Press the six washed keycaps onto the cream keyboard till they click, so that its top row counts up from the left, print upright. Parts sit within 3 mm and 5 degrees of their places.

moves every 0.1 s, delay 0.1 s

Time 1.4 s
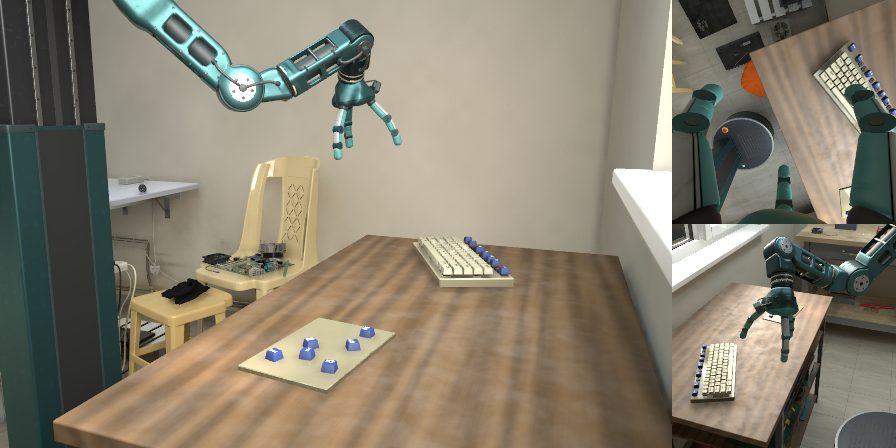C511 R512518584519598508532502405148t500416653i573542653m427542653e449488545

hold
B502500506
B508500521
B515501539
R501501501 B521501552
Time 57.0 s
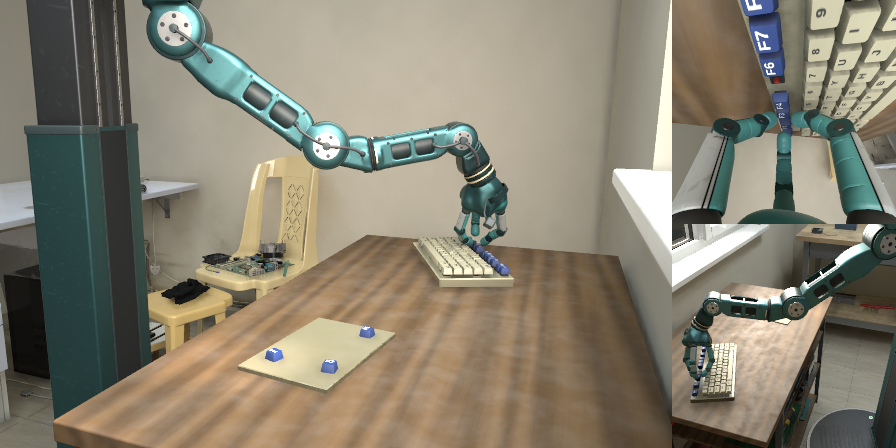C511 R575567556504586551417474549021t500482653i516509652m484509653e493516532

Rt500506500i496498500m505497500
hold
Rt500506500i496498500m505497500
Rt500506500i496498500m505497500
Rt500506500i496498500m505497500
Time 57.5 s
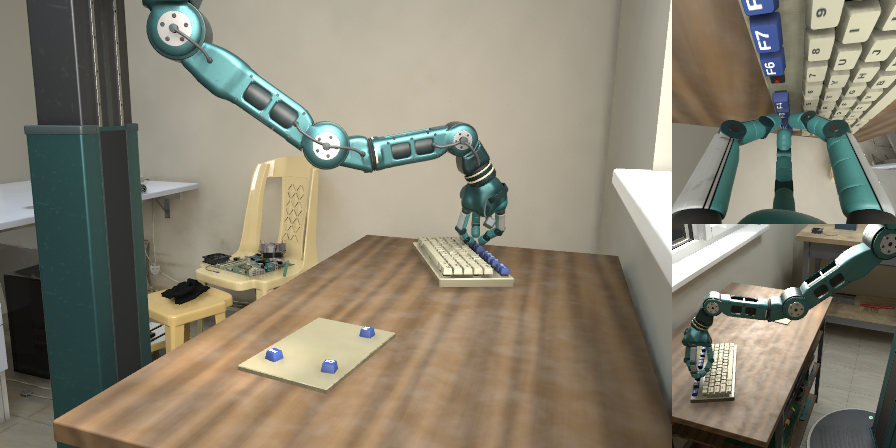C511 R575567556504586551417474549009t500489653i512507652m489506653e493516532

Rt500501499i496497500m505497499
Rt500504498i497498498m503498498
Rt500507496i493496496m506497496
R500501500t500511495i489494493m509495494
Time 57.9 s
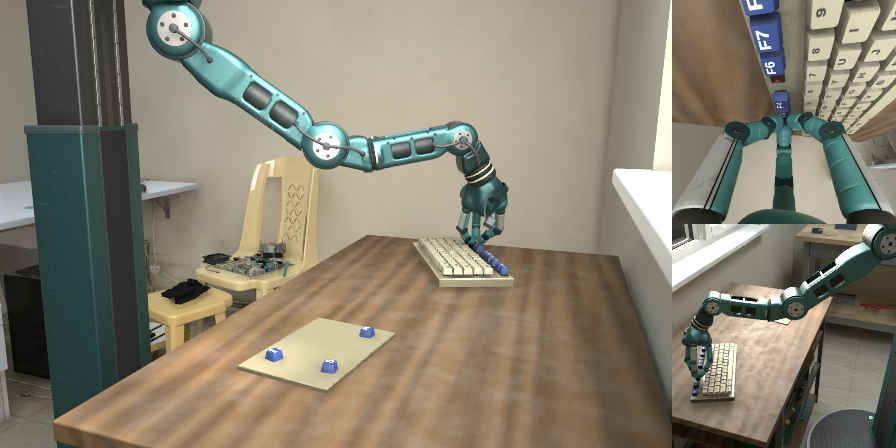C511 R575566556504586551417474549004t500490653i511506653m494503652e493516532

Rt500511494i488493493m509495494
R500499500
R500497500
R500495500
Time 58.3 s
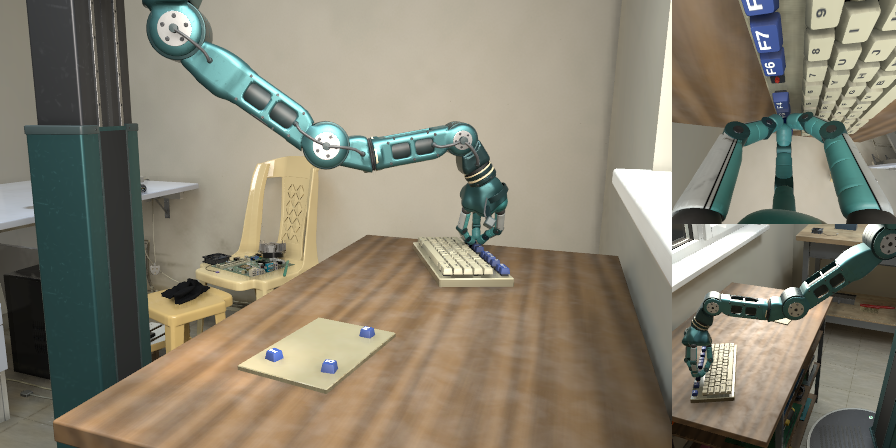C511 R575566556504586551417474549002t500490653i511506653m497502650e493516532

R500493500
R500492500
R500492500
hold
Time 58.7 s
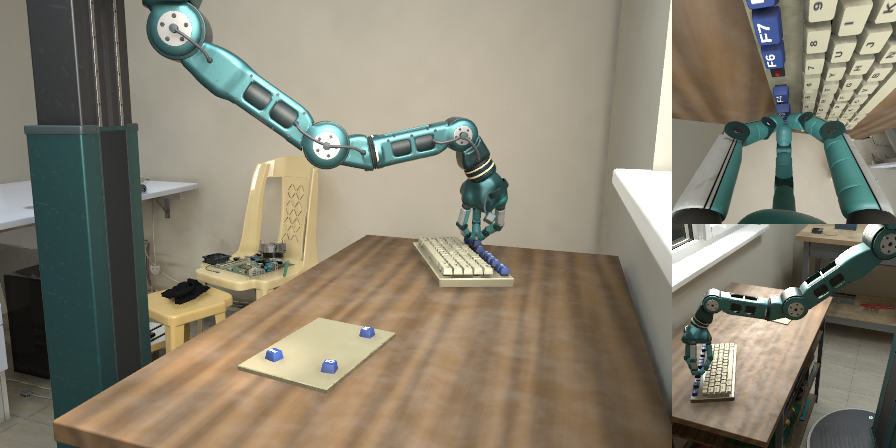C511 R575564556504586551417474549002t500490653i511506653m497502650e493515532

hold
hold
hold
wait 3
R501502500500498503500
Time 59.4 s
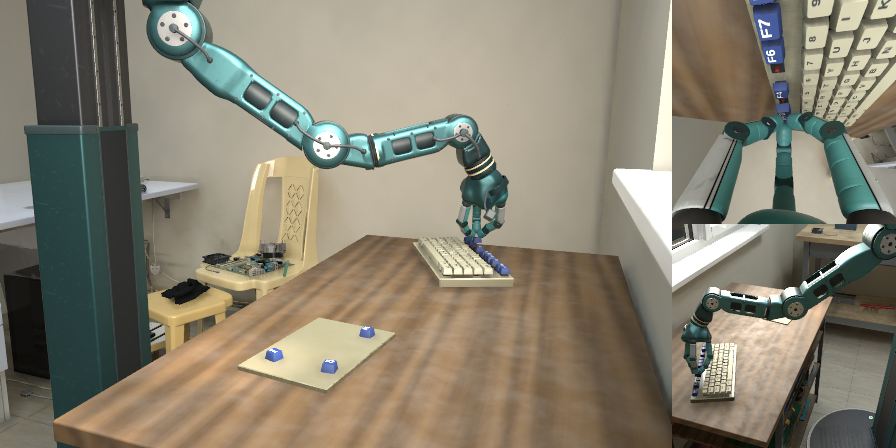C511 R575563556504586551417474549002t500490653i511506653m497502650e493515532

R502503500500496506500
R503504500501496506500
R502506500501497504500
R500506500500499502500
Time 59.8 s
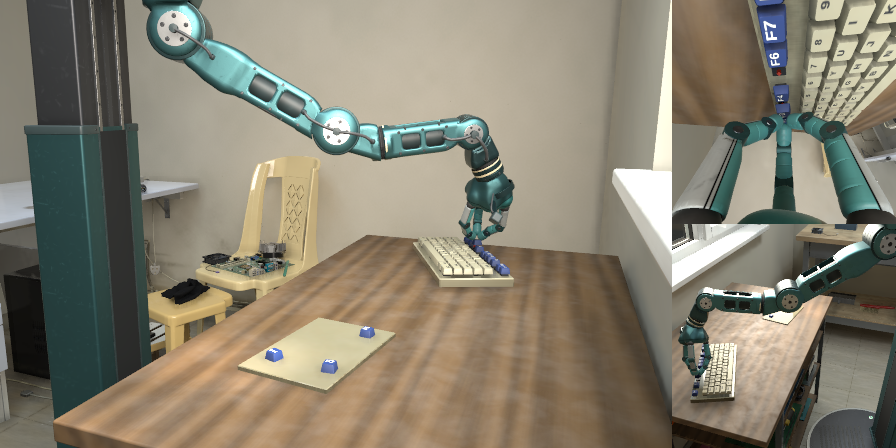C511 R576565556494585552417467544002t500490653i511506653m497502650e498507531

R500504500
R500503500
R500502500
R500503500
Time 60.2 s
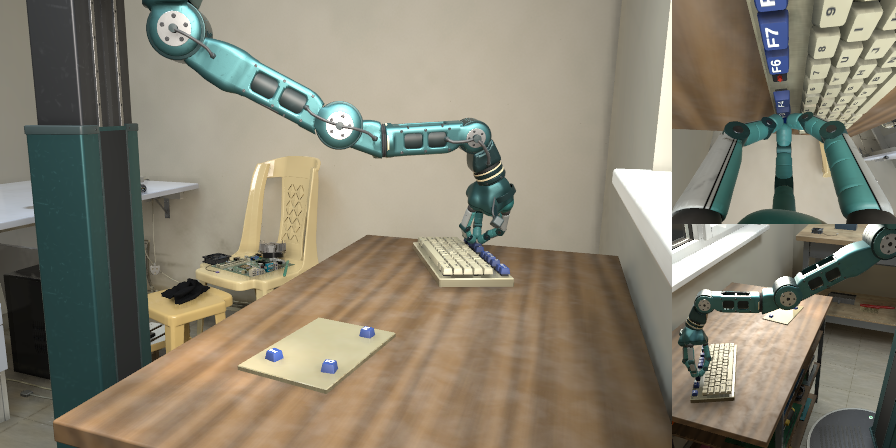C511 R576566556494585552417467545002t500490653i511506653m497502650e499506531

hold
hold
hold
hold
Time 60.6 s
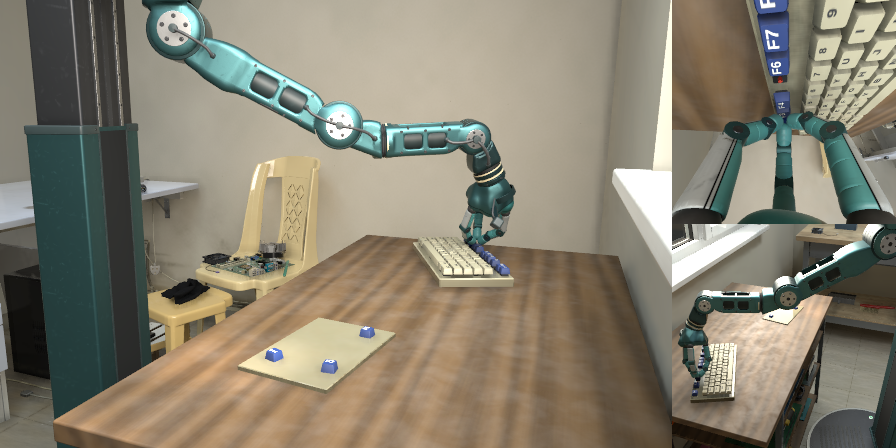C511 R576567556494585552417467545002t500490653i511507653m497502650e499506531

Rt500509495i490494493m505497496
R500500500t500502497i496497496m498501499
R499499500t500494499i502501499m490506502
R499498499t500492500i505503500m488507503
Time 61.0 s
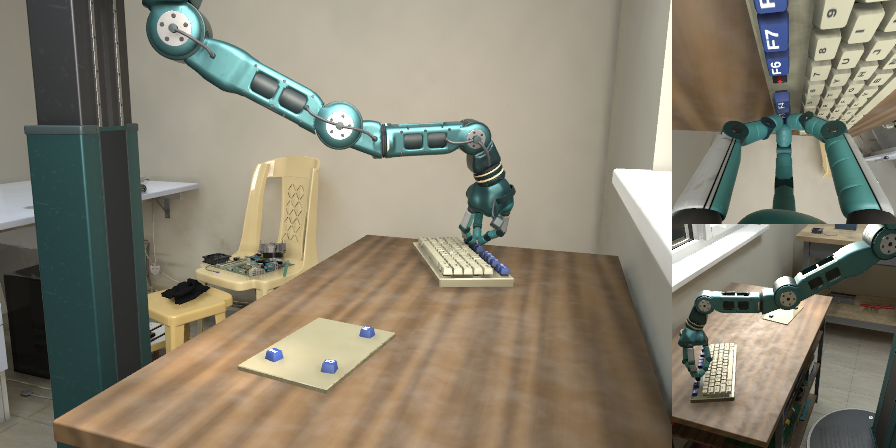C511 R576567556494585552417467545005t500488652i511506651m494504650e499506531

R499497499500498499500t500492500i506504501
R499495500500496498500t500496501i504502501
R499494500500494496500t500499500
R500493500500493494500
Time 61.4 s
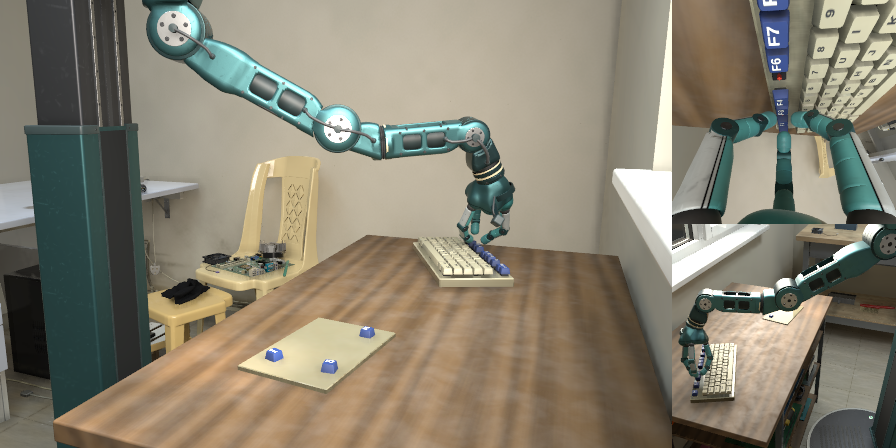C511 R575565556494586551414470540021t500481653i516509652m484509653e498508531

R499494500501493495500
R499496500501495497500
hold
hold
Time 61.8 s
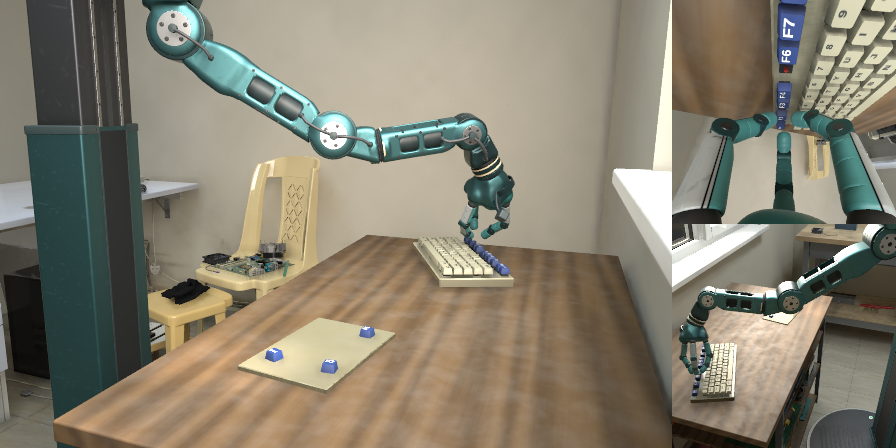C511 R575563556495586551409474534021t500481652i516509653m484509653e496511530

R500500500
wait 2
R500500500500503500500
R500502500499505500500
R500506500499507500500
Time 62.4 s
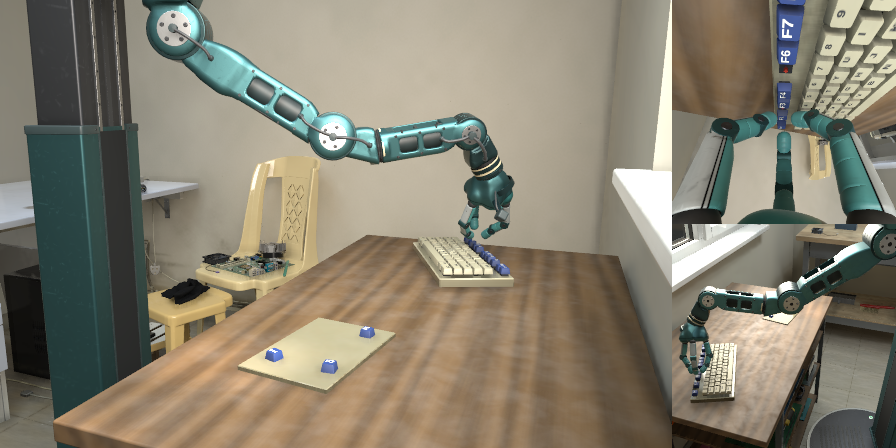C511 R575563556496586552410474536021t500481652i516509653m484509653e496511530

R500508500500507500500
R500507500500504500500
R500505500
R500503500
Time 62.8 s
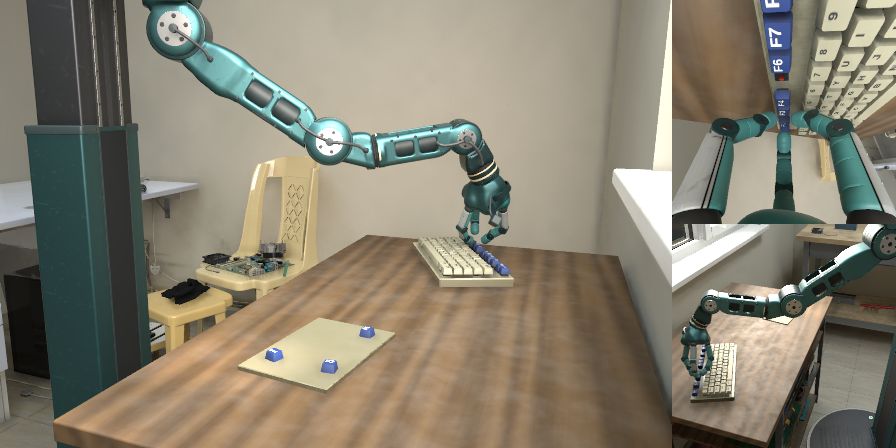C511 R575566556500586551413474543021t500481652i516509653m484509653e494514531

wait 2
Rt500502500i497498500m503498500
Rt500505500i495497500m505497500
hold
Rt500505500i495497500m505497499
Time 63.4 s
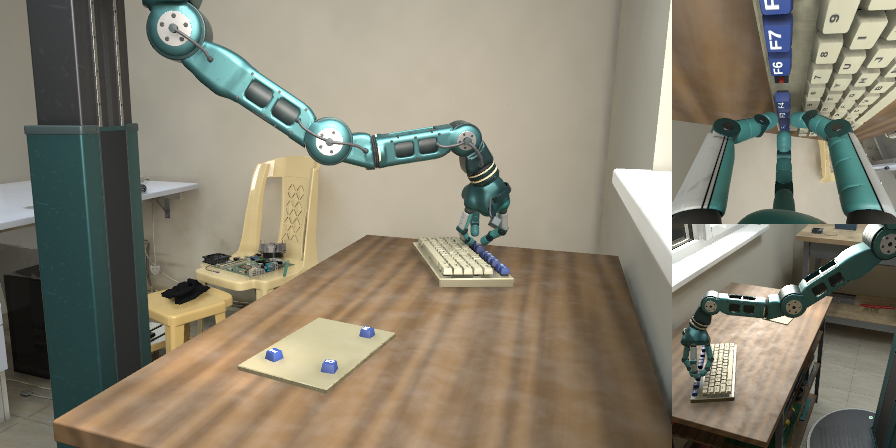C511 R575566556500586551413474543014t500484652i513508653m487507653e494514531

Rt500505500i495497500m505497499
Rt500505500i495497500m505497500
Rt500505500i499499499m504498500
Rt500500499m504498500
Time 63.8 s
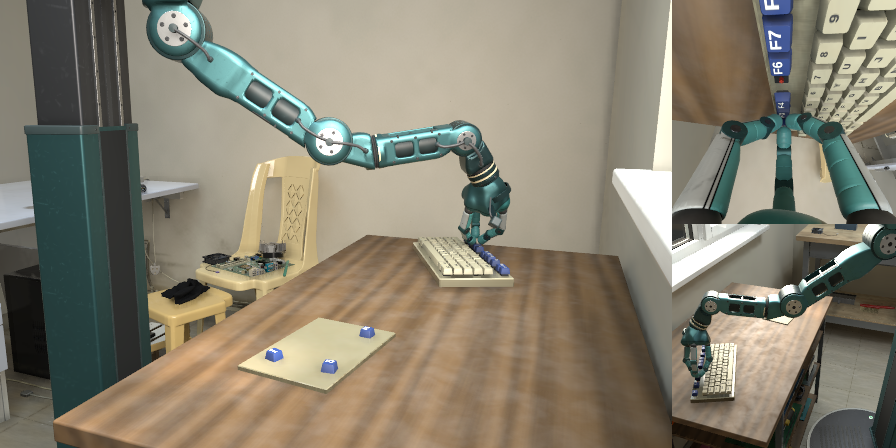C511 R575566556500586551413474543004t500489653i510506654m493504653e494514531

Rt500504497i493496496m503498497
Rt500507496i489493494m507496495
Rt500510495i486492492m509495493
R500498500
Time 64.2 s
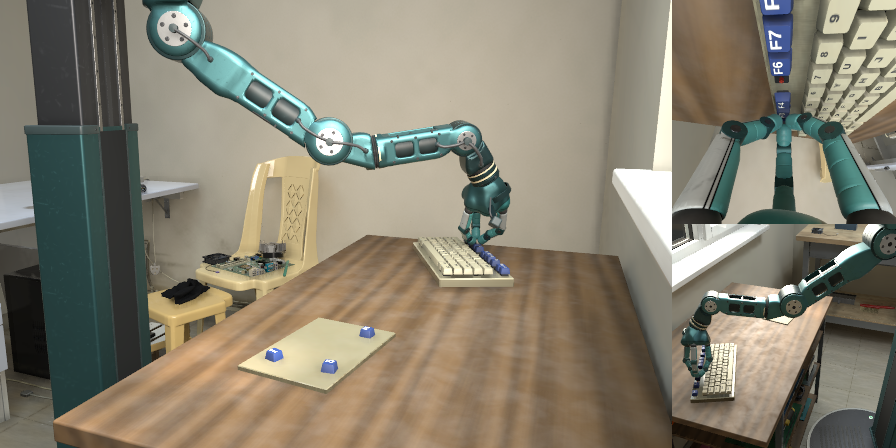C511 R575566556500586551413474543002t500488653i510506653m496502651e494514531

R500497500
R500495500
R500493500
R500492500
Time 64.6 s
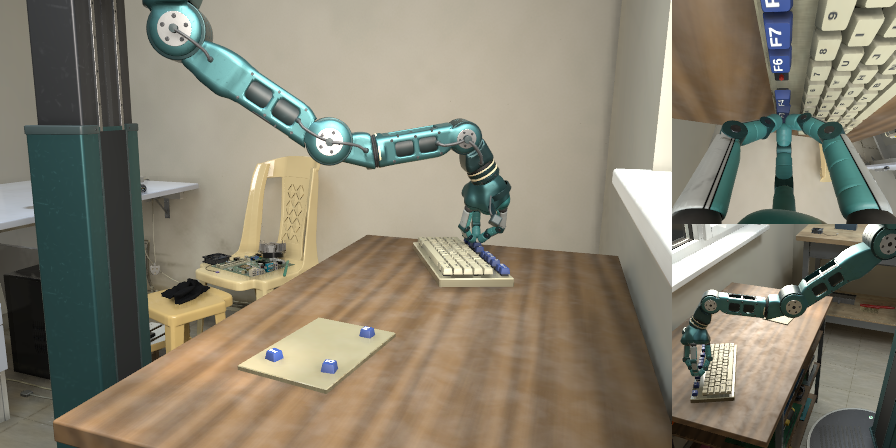C511 R575565556500586551413474543001t500488653i510506653m497502650e494514531

R500493500
R500496500
hold
hold
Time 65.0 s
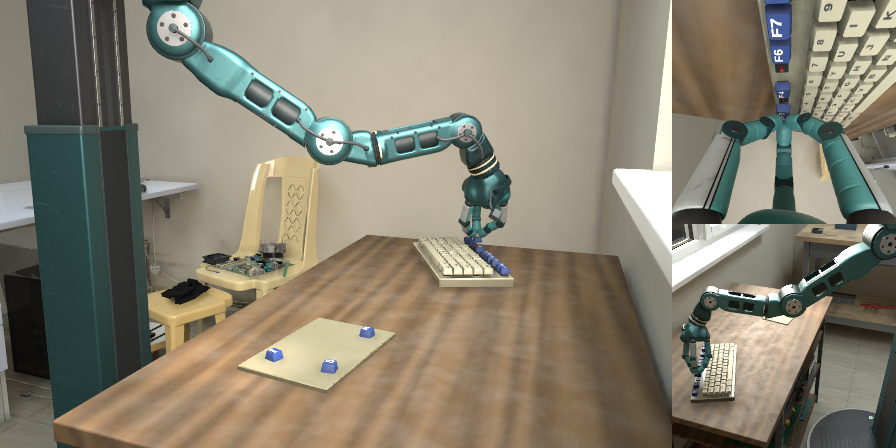C511 R575562556500586551413474543001t500488653i510506653m497502650e494513531

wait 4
R500502500500497499500
R499504500501494498500
R499506499501494498500
R499507500501496498500
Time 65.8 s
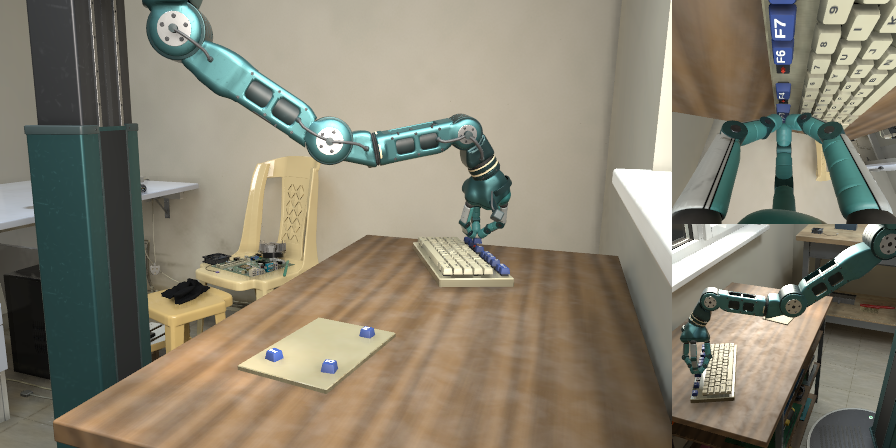C511 R575564556498586552411476538001t500488653i510506653m497502650e494513530

R500506500
R500504500500499499500
R500503500
R500503500
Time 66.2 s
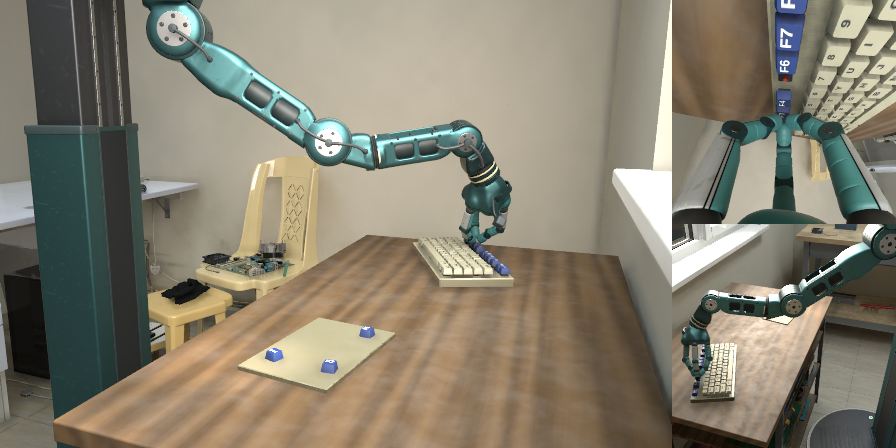C511 R575566556498585552409477535001t500488653i510506653m497502650e494514530

R500502500
R500502500
hold
hold
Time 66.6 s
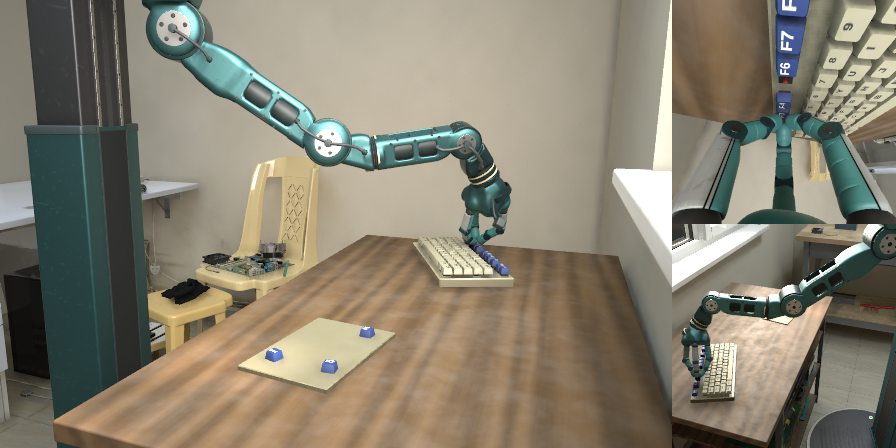C511 R575566556499585552409477535001t500488653i510506653m497502650e494514530

hold
R500503500
R499504500
R499505500
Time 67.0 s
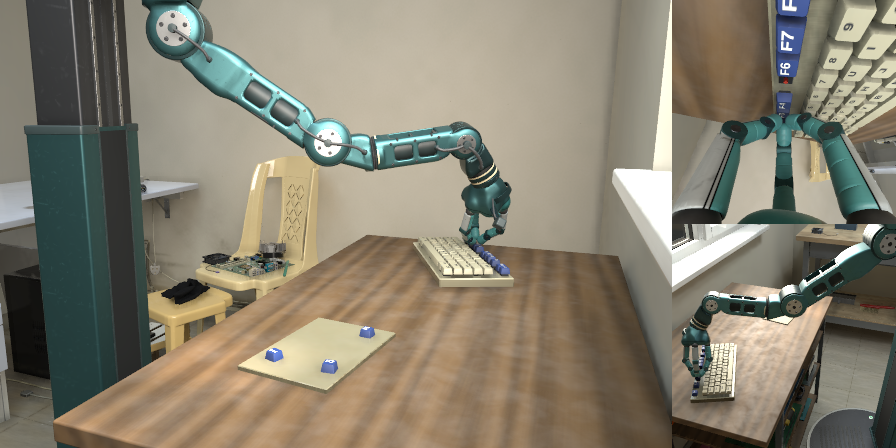C511 R575566556499585552409477535001t500488653i510506653m497502650e494514530

R499506500
R499507500
hold
R499507500
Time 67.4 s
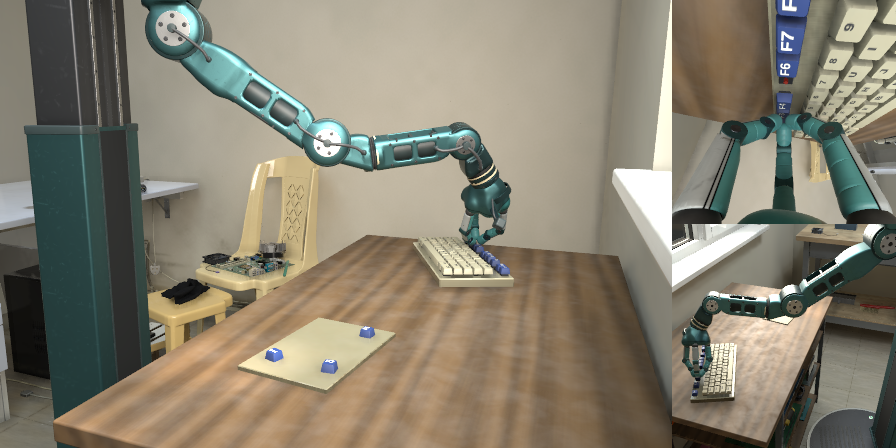C511 R575567556499585552409478535001t500488653i510506653m497502650e494514530

hold
hold
R499505500t500509496i488493494m504497497
R499503500t500503498i495497497m497501500
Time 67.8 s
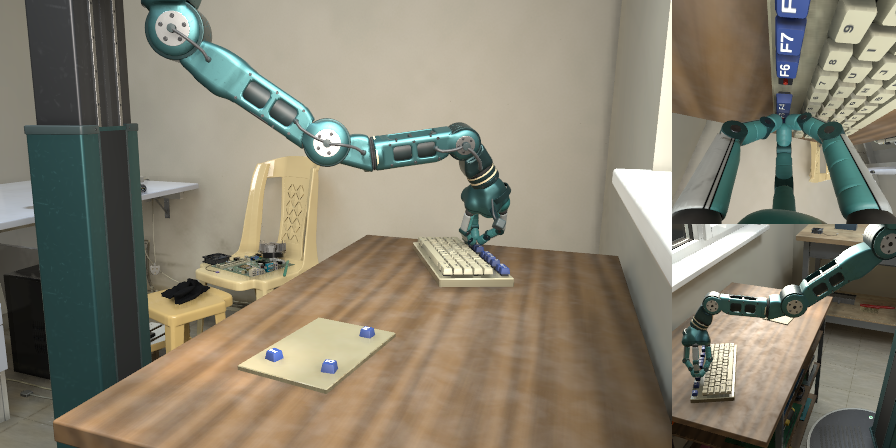C511 R575567556499585552409478535001t500488653i510505653m497502650e494514530

R499501500t500495499i504502499m490506502
R499498500t500493500i507504500m488507503
R499494500t500493500i508505500
R499490499499500501500i505503500
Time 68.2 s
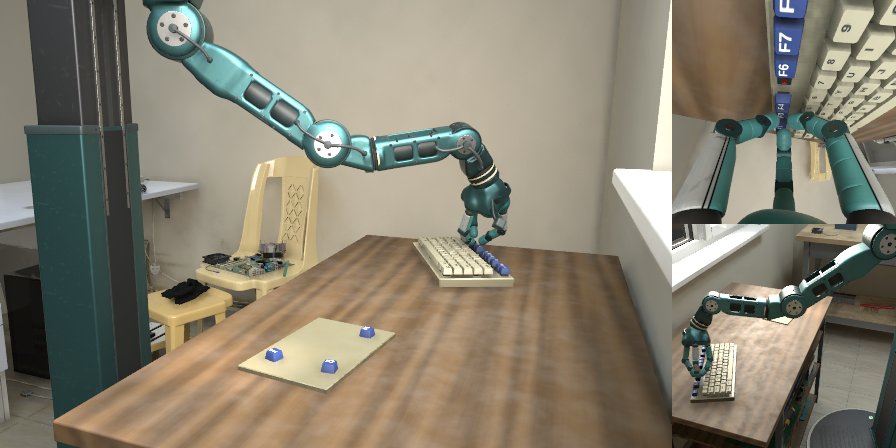C511 R575566556499585552409477535017t500482652i515508652m486508652e493515530

R497491497497501504500t500499500
R496492494495503508500
R491493490494509514500
R488494485495516518500
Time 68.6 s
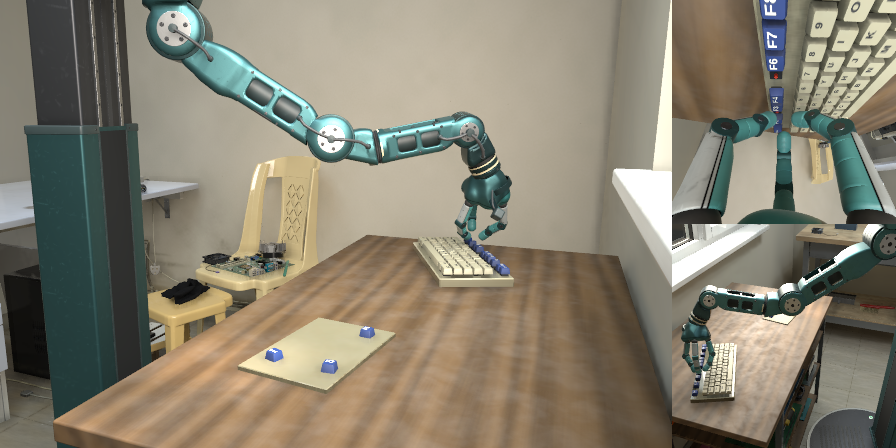C511 R573563554493588548413471540021t500481652i517510652m485509653e495512531

R488494480496523519500
R491493477497529518500
R495493476498533515500
R498494476499535513500
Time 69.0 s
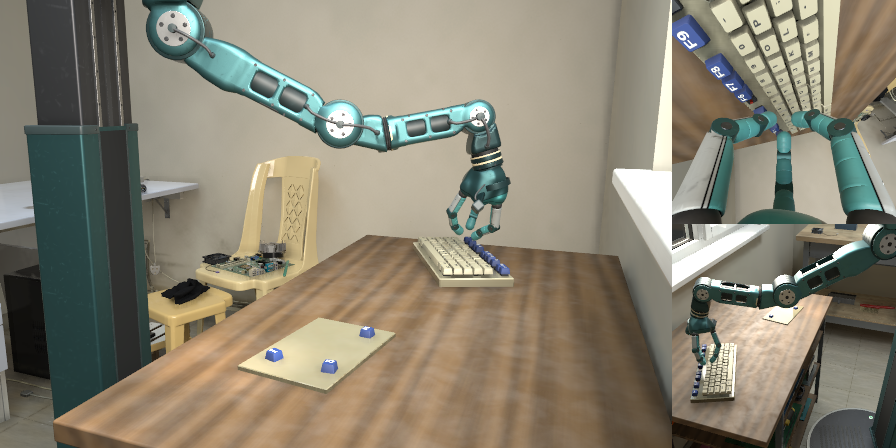C511 R568560544488587548449453572021t500481652i517510652m485509653e500504529

R500494475499536511500
R502495475498536509500
R504496473497536507500
R504497472497536506500
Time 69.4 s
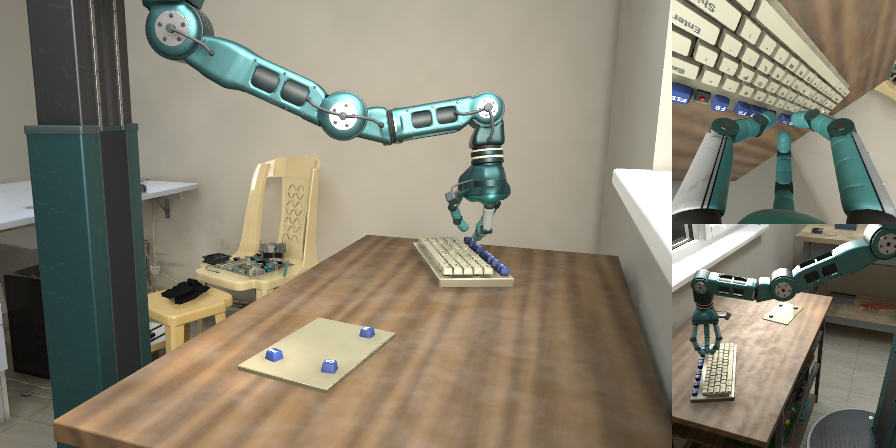C511 R570558533503587549500451587021t500481652i517510652m485509653e502501524

R505498470497536505500
R505500469497537504500
R504501468496537503500
R502501467496537503500
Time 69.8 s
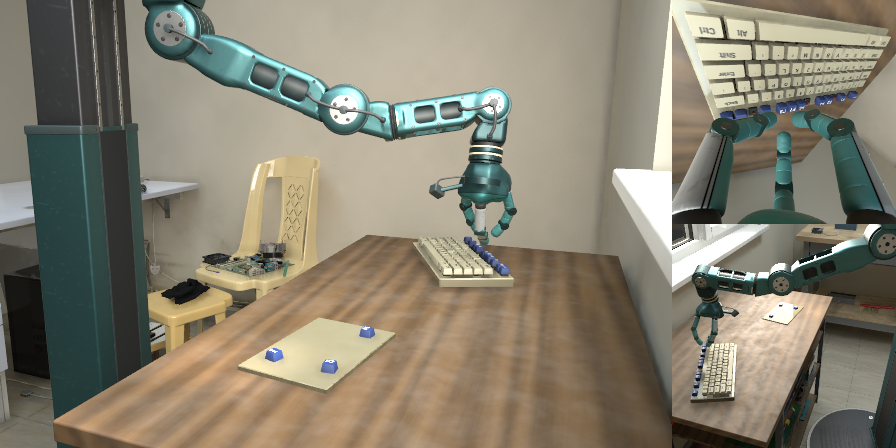C511 R572557519522590537549457575021t500481652i517510652m485509653e502499519

R501502465495537502500
R500503463495537501500
R497503462495536501500
R494503461494537501500
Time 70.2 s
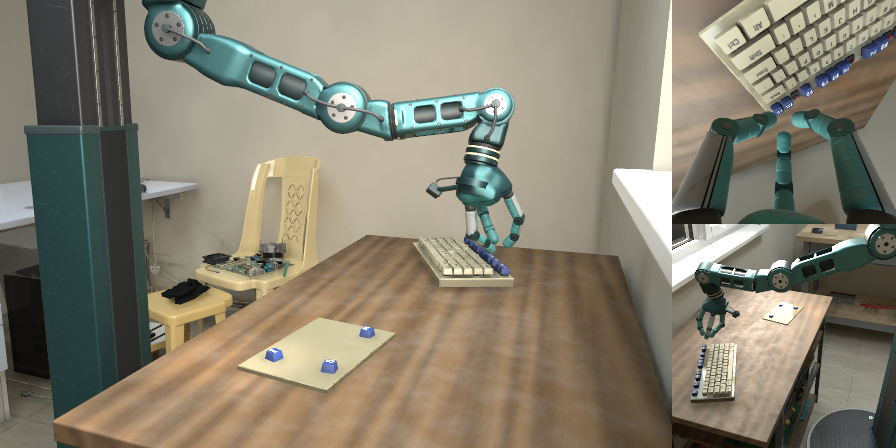C511 R572559503535593515583462541021t500481652i517510652m485509653e502498514

R492504461494537501500
R489504461494537501500
R486503461493536501500
R483504461493536501500
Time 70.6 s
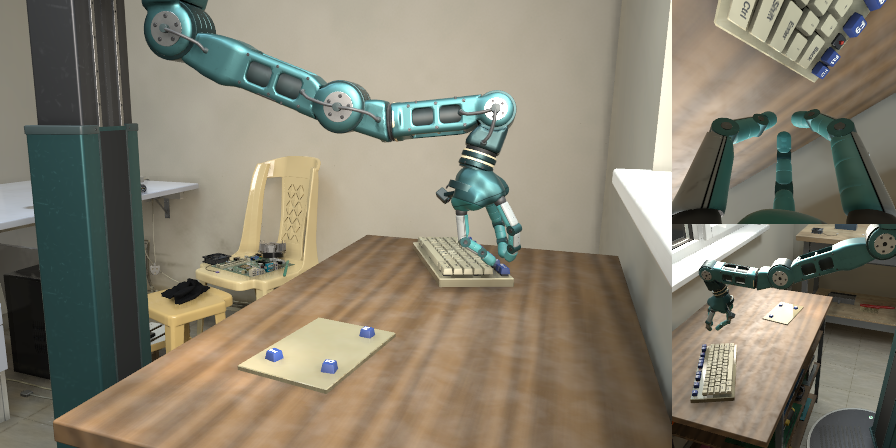C511 R568560485534593486594465495021t500481652i517510652m484509653e501498508

R480504461493537500500
R478503462493537500500
R475503464493537501500
R473502465494537501500
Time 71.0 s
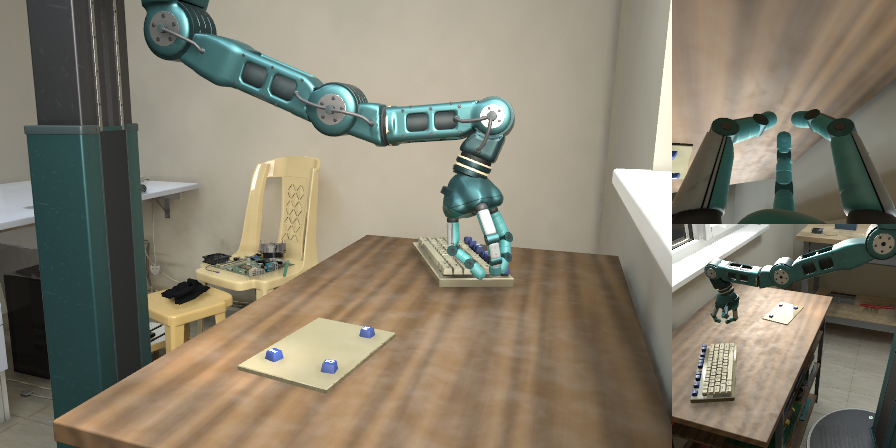C511 R558562468519590462578463450021t500481652i517510652m484509653e499498503

R472501467494537500500
R471501469494537500500
R469501471494537500500
R468500472494537500500
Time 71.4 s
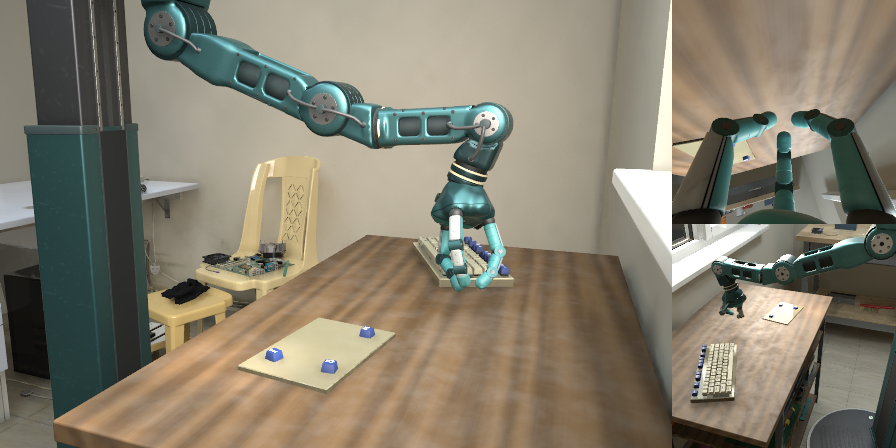C511 R545562454494587450541457420021t500481652i517510652m484509653e496499496

R468500475494537500500
R468500477495537500500
R468500479496537499500
R469499480496537499500
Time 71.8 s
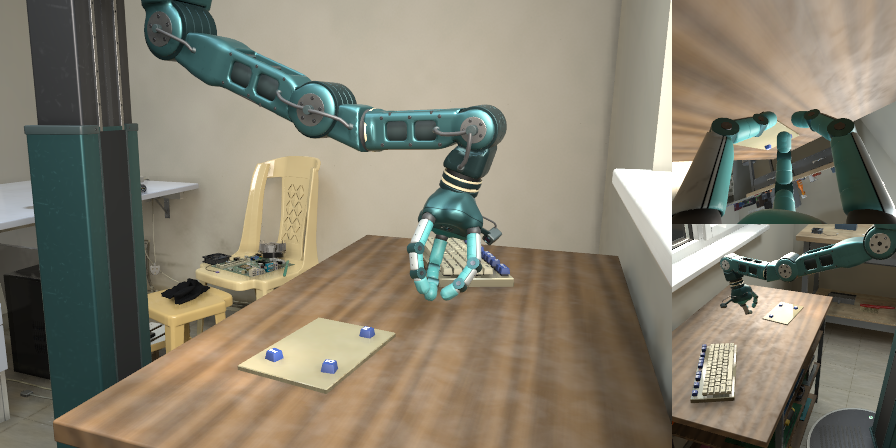C511 R530562444467583455493451413021t500481652i517510652m484509653e492499488

R470499482497537499500
R471499484497537499500
R472499485497537498500
R474499485498537498500
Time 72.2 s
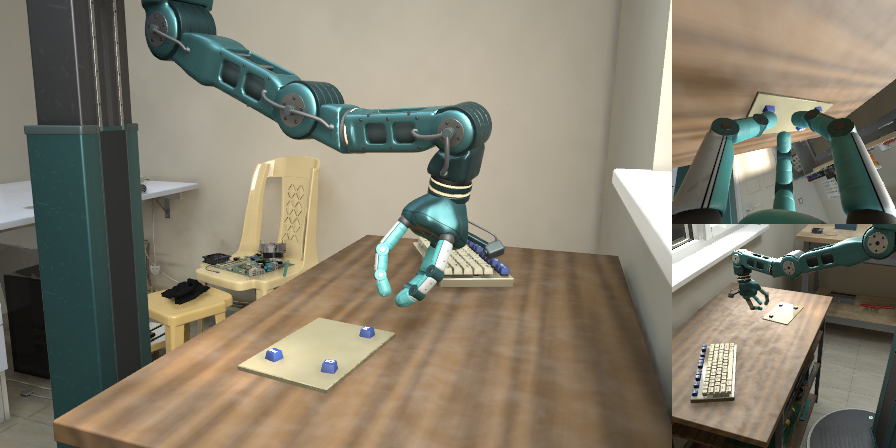C511 R517562437449582475448448432021t500481652i517510652m484509653e486500480

R476499485499537497500
R478499485499537497500
R480500485499537496500
R482499484500537495500
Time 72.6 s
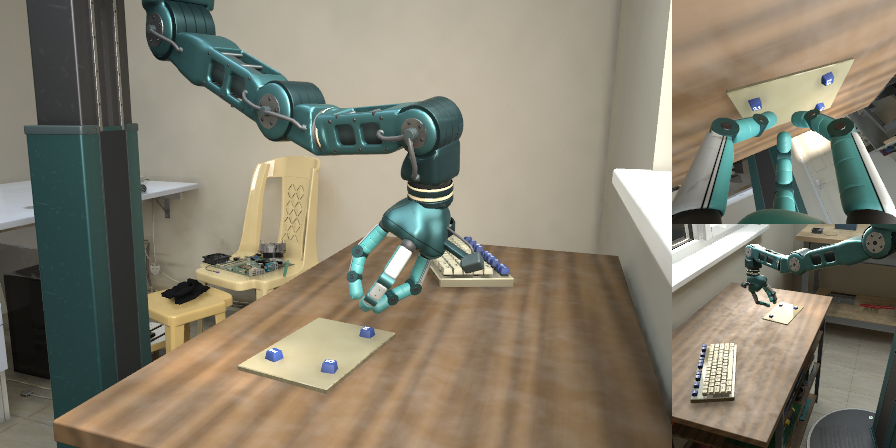C511 R508561431447585504418450471021t500481652i517510652m484509653e478500472

R483500483500536494500
R484500482501536494500
R485501481501536493500
R487501479502536491500
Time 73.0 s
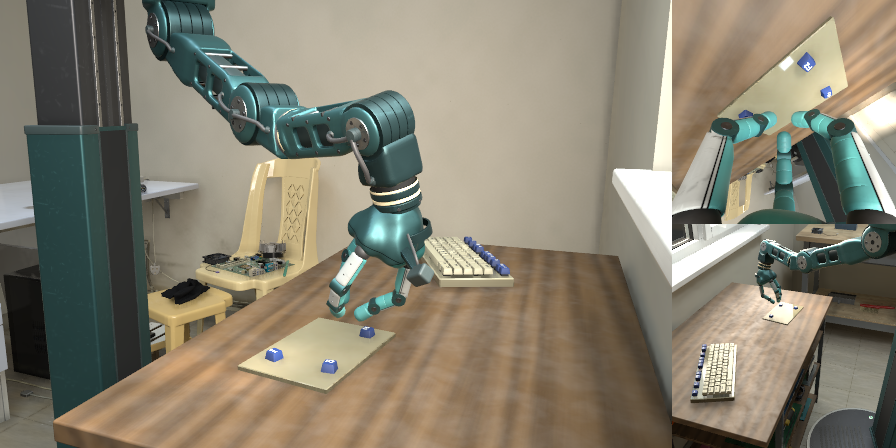C511 R501562424465589530411458519021t500481652i517510652m484509653e468501465

R488504479502535490500
R489506479503533489500
R491508482502528488500
R493508485502522489500
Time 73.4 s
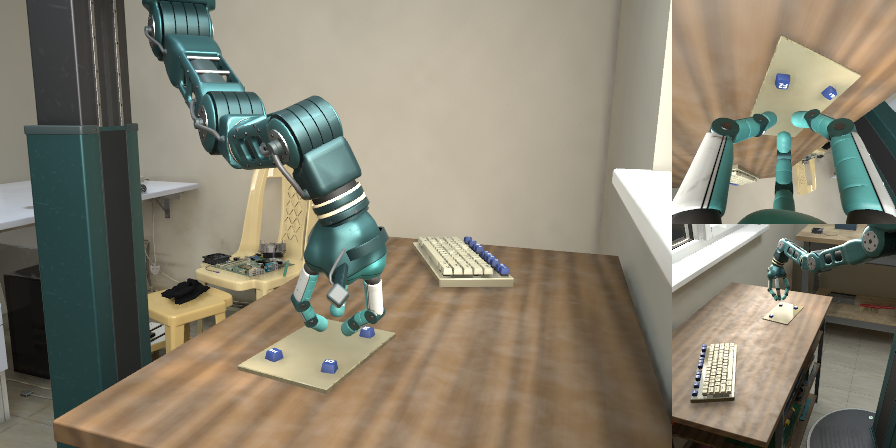C511 R498564416498590543424471558021t500481652i517510652m484509653e457506461

R495508490501514491500
R497506494500508494500
R499503497500504497500
hold
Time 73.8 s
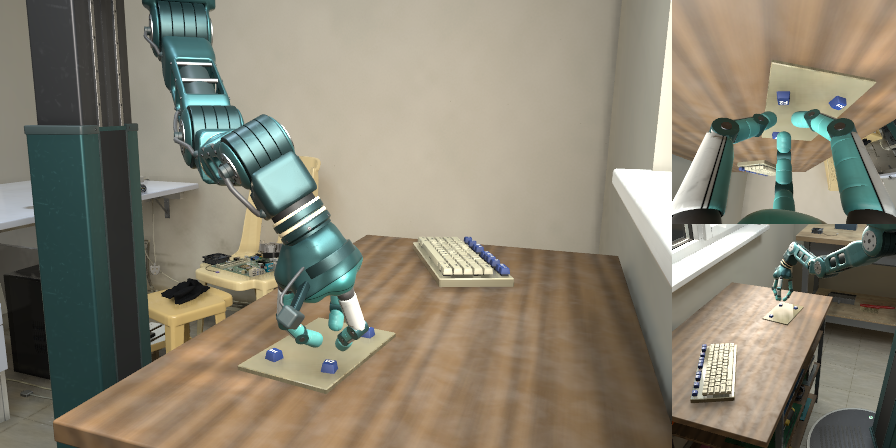C511 R497566413513589544431477569021t500481652i517510652m484509653e452509461

R500500500
hold
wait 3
R500502501499499499500
R500505501499498499500
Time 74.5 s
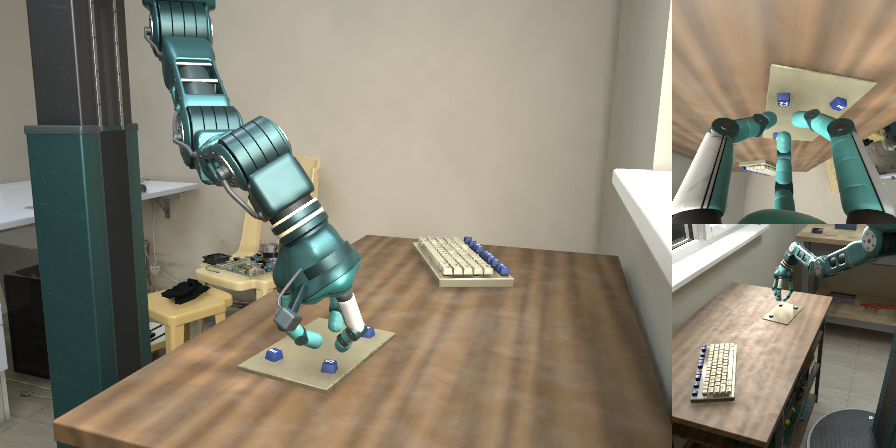C511 R497567413514589543431477568021t500481652i517510652m484509653e452510461

R500509500
R500510500
R500509500
R500506500
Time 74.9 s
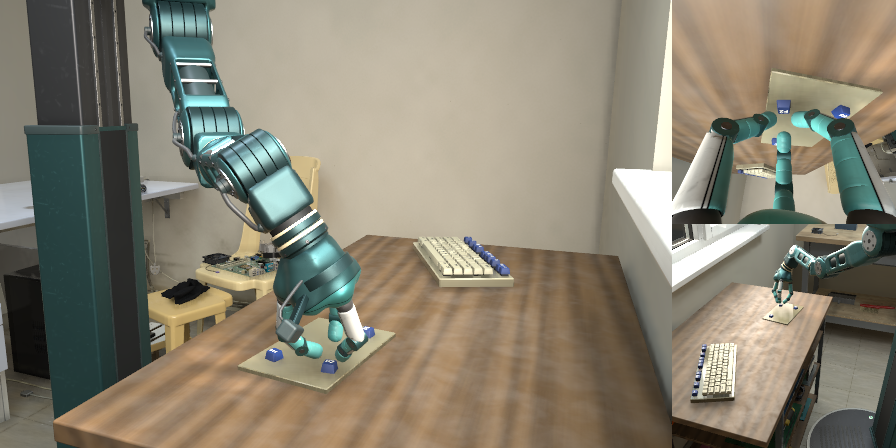C511 R497571413513589543430478568021t500481652i517510652m484509653e452509461

R500503500
hold
hold
Rt500503500i498499501m503498500
Rt500505500i497498501m505497500
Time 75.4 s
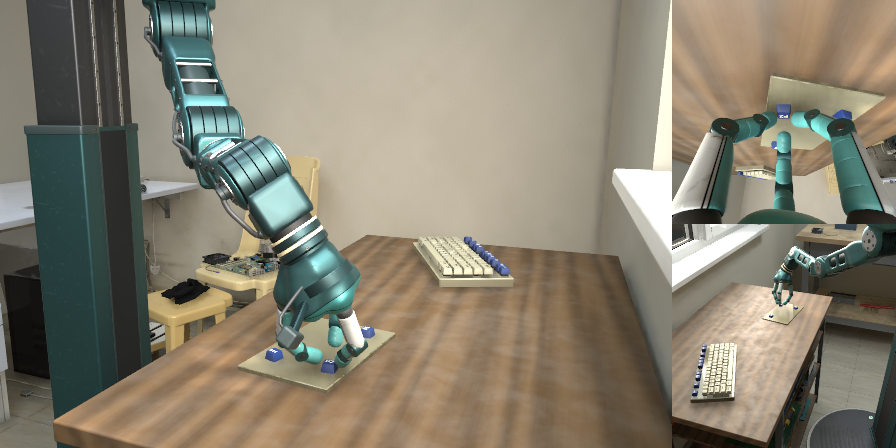C511 R497571413513589543430478568020t500482652i517510652m485509653e452509461

Rt500505500i496498500
Rt500505500i495497499m505497499
Rt500505500i495497500m505497500
Rt500505500i496497500m505497500
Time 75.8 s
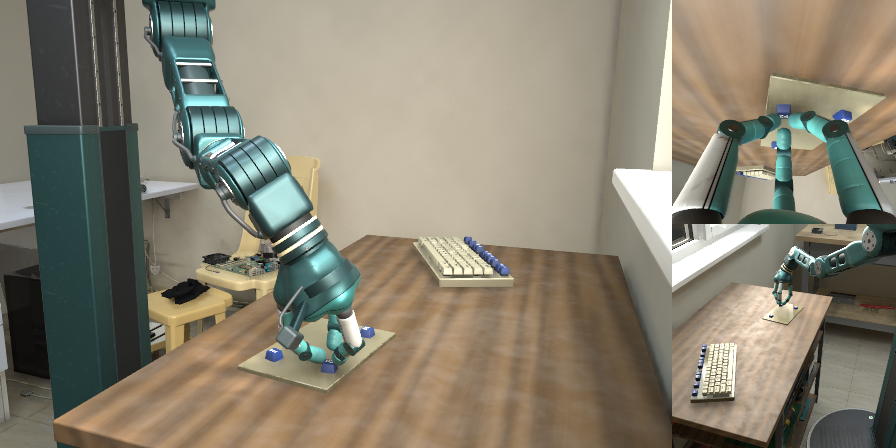C511 R497571413513589543430478568007t500488652i512507653m491505653e452509461

Rt500505500i496497500m505497500
Rt500502499i497498498m502499498
Rt500505497i493496496m505497496
Rt500508495i489494493m508495494
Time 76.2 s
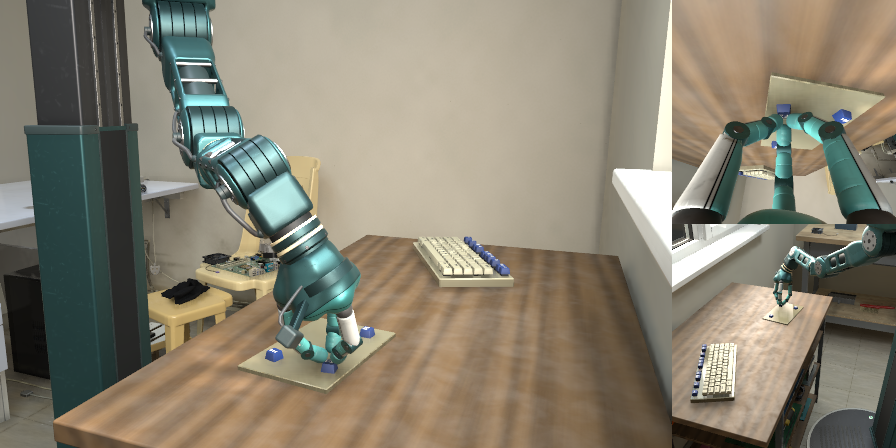C511 R497571413513589543430478568003t500489653i511506653m495503652e452509461

R500500500t500505497i493496496m504498497
R500498500
R500495500
R500492500
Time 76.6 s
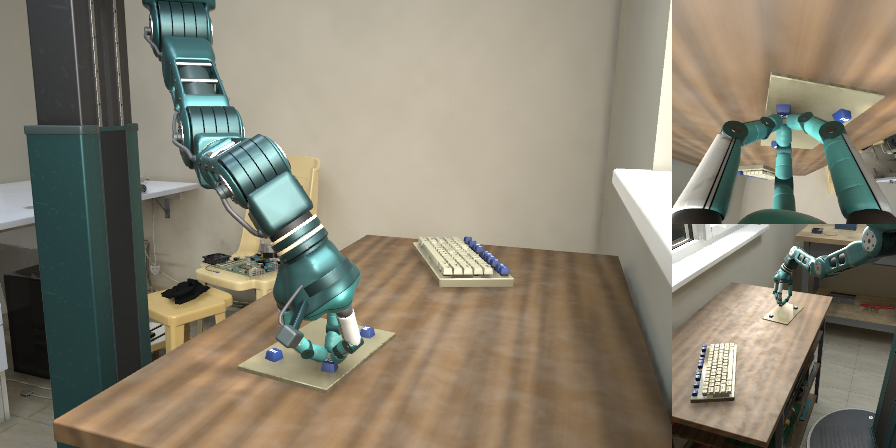C511 R497570413513589543430478568002t500489653i511506653m496502650e452509461

R500489501
R500488500
R500489500
hold
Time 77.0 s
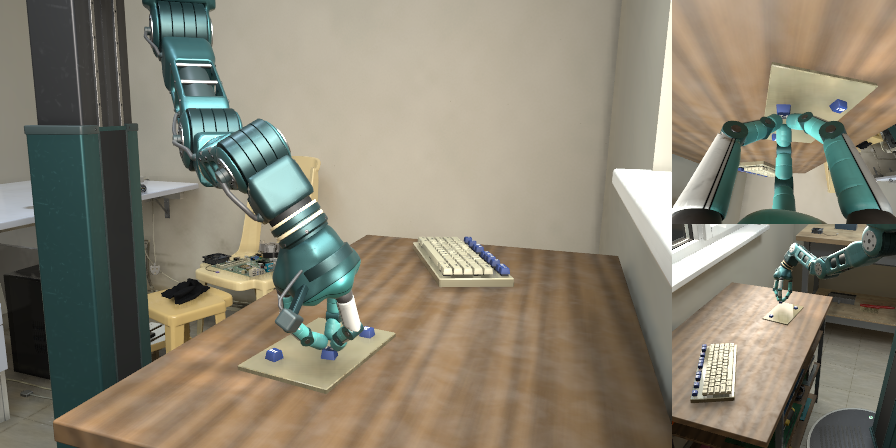C511 R497566413513589543430478568002t500489653i511506653m496502650e452510461

R500498500
hold
hold
R501495503500497502500
R503490506501493505500
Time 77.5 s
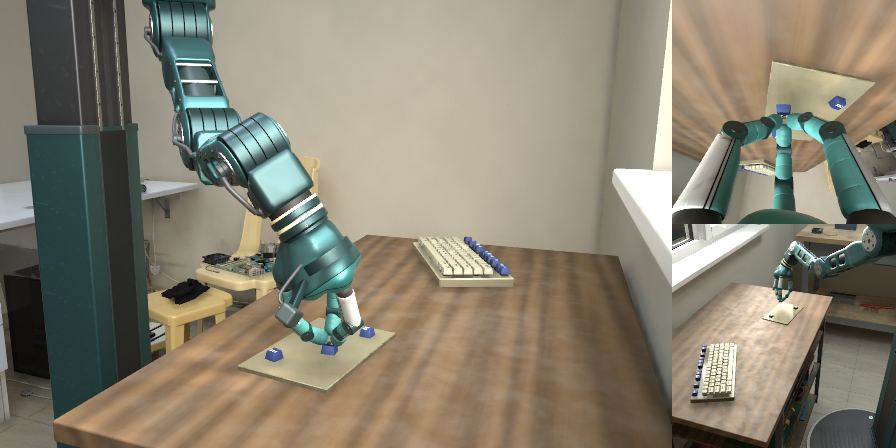C511 R497565413513589543430478568002t500489653i511506653m496502650e452510461

R506487510501487507500
R508486515500482509500
R512485521500475510500
R516485525500469510500
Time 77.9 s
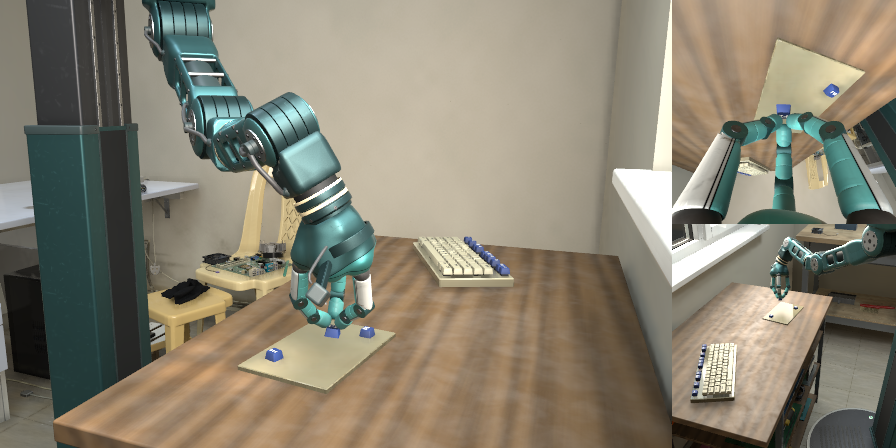C511 R499560418493589544420469551002t500489653i511506653m496502650e460503461

R518488528500465509500
R520491529499464508500
R521493528499464507500
R522494527500464506500
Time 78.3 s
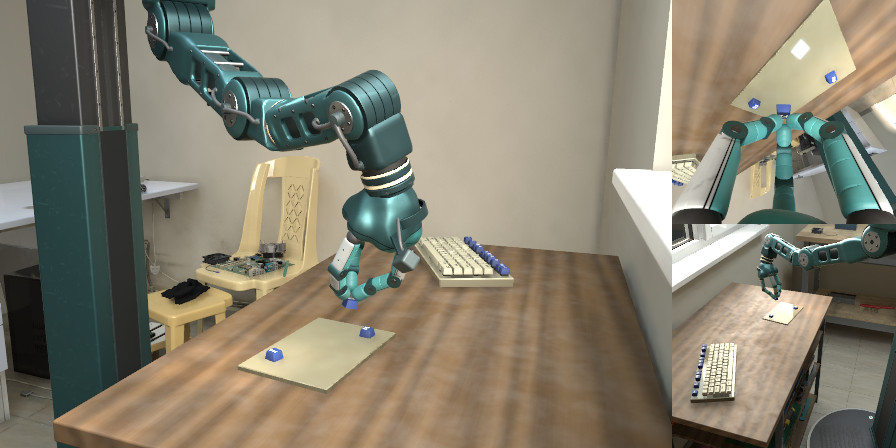C511 R506555430461587531409458506002t500489653i511506653m496502650e474497467

R524495527500463504500
R525497527500463503500
R527499527499464503500
R528499527499464503500
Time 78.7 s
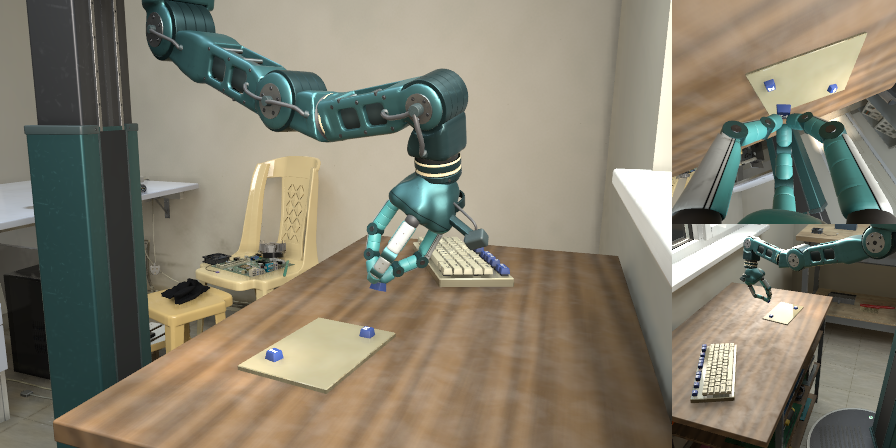C511 R516553440446584504423452458002t500489653i511506653m496502650e485495477

R530500527500464502500
R531500527500464501500
R532501529500463501500
R533502530500463501500t500506497i492495495m504498498
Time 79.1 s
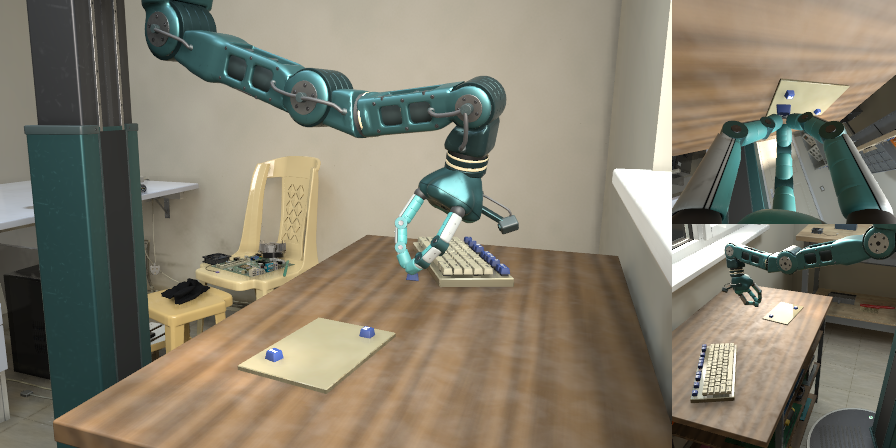C511 R527553450448583477451450428002t500489653i511506653m496502650e492494485

R534502532500464501500t500507497
R535502533500463501500t500508496i490494494m505497497
R534502535500463501500m506497497
R534501536500463501500t500509495i489494493m507496496
